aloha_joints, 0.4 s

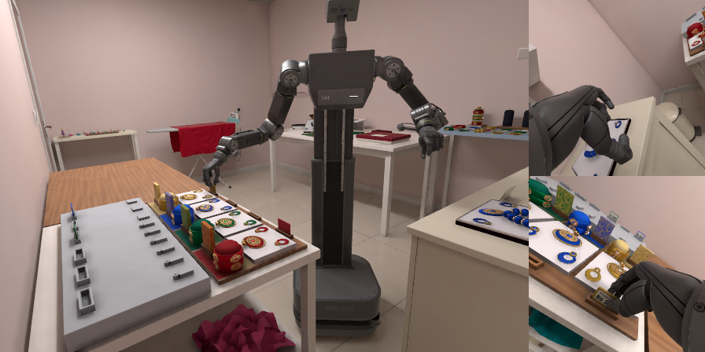R joints -33 16 44 104 29 -43 20, 266 -557 15, 22 2 -98, 63 -76 13, 4, tips 13 30 104, 21 46 106, 6 46 106, -9 36 47, -18 35 43. L joints -11 43 -10 131 13 -51 31, 454 231 153, 37 -6 -93, -91 16 -37, 32, tips 13 -9 91, 13 -70 92, 6 -37 62, -8 -34 55, -18 -33 49. Torso joints 842. Base. Camera 1449 -198 378, -96 -11 -27, -10 99 -5
[-0.199, 0.751, -0.174, 2.290, 0.226, -0.883, 0.539, 0.39, 0.013, -0.009, 0.091, 0.013, -0.070, 0.092, 0.006, -0.037, 0.062, -0.008, -0.034, 0.055, -0.018, -0.033, 0.049, -0.579, 0.274, 0.761, 1.818, 0.507, -0.744, 0.343, 0.05, 0.013, 0.030, 0.104, 0.021, 0.046, 0.106, 0.006, 0.046, 0.106, -0.009, 0.036, 0.047, -0.018, 0.035, 0.043, 0.842, 0.000, 0.000, 0.000]

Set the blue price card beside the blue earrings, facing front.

[-0.197, 0.750, -0.176, 2.290, 0.225, -0.885, 0.539, 0.39, 0.013, -0.009, 0.091, 0.013, -0.070, 0.092, 0.006, -0.037, 0.063, -0.008, -0.034, 0.055, -0.018, -0.033, 0.049, -0.546, 0.405, 0.816, 1.833, 0.569, -0.892, 0.380, 0.26, 0.013, 0.023, 0.104, 0.020, 0.056, 0.105, 0.006, 0.056, 0.105, -0.009, 0.034, 0.050, -0.018, 0.032, 0.047, 0.842, 0.000, 0.000, 0.000]
